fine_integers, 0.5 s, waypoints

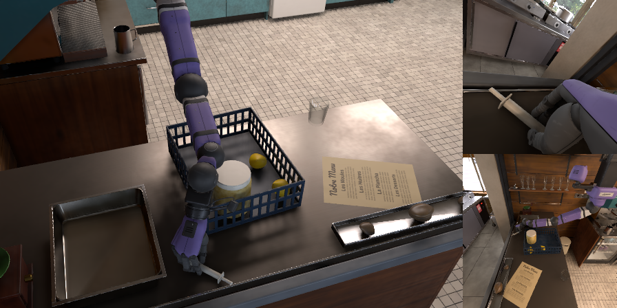R 762 -114 16, 11 8 -99, 74 -68 3, 17, tips 14 29 122, 24 62 123, 6 59 123, -9 32 78, -18 32 70. Base. Camera 1417 -253 1008, -70 24 -67, 31 95 1
76160,-11379,1614,-28396,-12489,-2121,1657,1443,2919,12175,2405,6226,12281,642,5926,12310,-870,3166,7806,-1844,3232,7014,0,0,0

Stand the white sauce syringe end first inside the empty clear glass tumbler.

75935,-11299,1267,-28359,-12462,-2058,1068,1548,3402,12083,2305,5915,12237,649,5328,12242,-870,3156,7762,-1798,3295,7035,10,1,1
